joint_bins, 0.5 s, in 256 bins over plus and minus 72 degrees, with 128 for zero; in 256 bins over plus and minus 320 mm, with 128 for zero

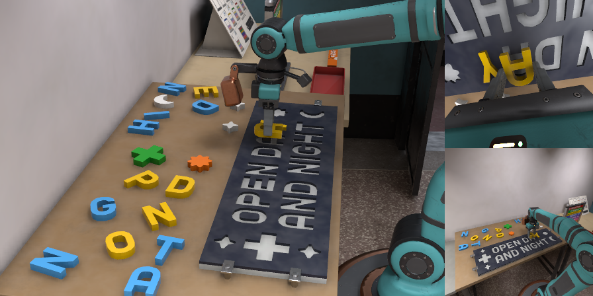R joints 16 -18 122 0 76 -14, 446 -112 57, 0 0 -100, 4 100 0, 51. Base. Camera 419 1253 718, 9 -88 -47, -99 -10 0

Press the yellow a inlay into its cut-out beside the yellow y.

128 128 129 128 128 128 95 128 128 128
